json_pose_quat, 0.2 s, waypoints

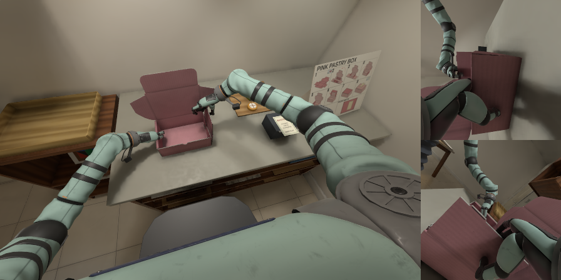R 529 -99 920, 2 23 -97, 8 97 23, 28, tips 13 12 90, 13 69 91, 5 37 62. L 525 117 839, 63 -23 -75, 11 97 -20, 4, tips 13 -31 103, 18 -48 104, 4 -47 105. Base. Head -14 53. Camera 107 -17 1397, 51 -15 -85, -25 -97 2
{"right": {"position": [0.529, -0.099, 0.920], "rotation": [0.007, 0.040, 0.992, 0.118], "gripper": 0.028, "thumb": [0.013, 0.012, 0.090], "index": [0.013, 0.069, 0.091], "middle": [0.005, 0.037, 0.062]}, "left": {"position": [0.525, 0.117, 0.839], "rotation": [0.337, 0.018, 0.934, -0.114], "gripper": 0.004, "thumb": [0.013, -0.031, 0.103], "index": [0.018, -0.048, 0.104], "middle": [0.004, -0.047, 0.105]}, "base": [0.000, 0.000, 0.000], "head": [-0.250, 0.929]}

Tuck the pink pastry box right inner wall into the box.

{"right": {"position": [0.529, -0.141, 0.934], "rotation": [0.007, 0.032, 0.992, 0.124], "gripper": 0.026, "thumb": [0.013, 0.013, 0.090], "middle": [0.005, 0.037, 0.061]}, "left": {"position": [0.525, 0.116, 0.837], "rotation": [0.342, 0.019, 0.933, -0.112], "gripper": 0.000, "thumb": [0.016, -0.058, 0.089], "index": [0.017, -0.041, 0.101], "middle": [0.004, -0.030, 0.094]}, "head": [-0.241, 0.927]}
